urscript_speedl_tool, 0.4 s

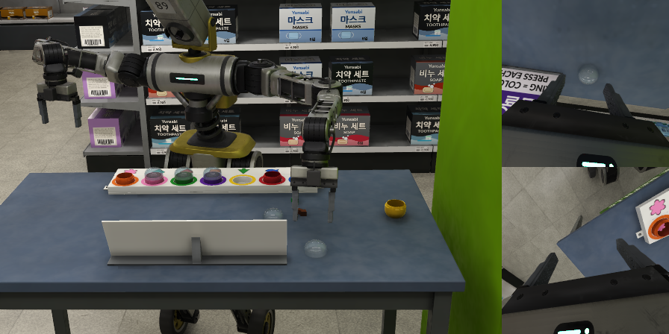R -595 606 1875, 0 100 0, 94 0 -35, 110. L 132 701 1382, -6 94 -33, 99 1 -14, 72. Base. Camera 779, -1 38 92, 100 2 0

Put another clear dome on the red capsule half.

speedl(in_tool([0.000, 0.000, 0.000, 0.00, 0.00, 0.00]), a=5) # right
rq_move(0) # right
speedl(in_tool([-0.047, 0.021, 0.050, 0.00, 0.00, 0.01]), a=5) # left
rq_move(88) # left
set_base([0.000, 0.000, 0.000])
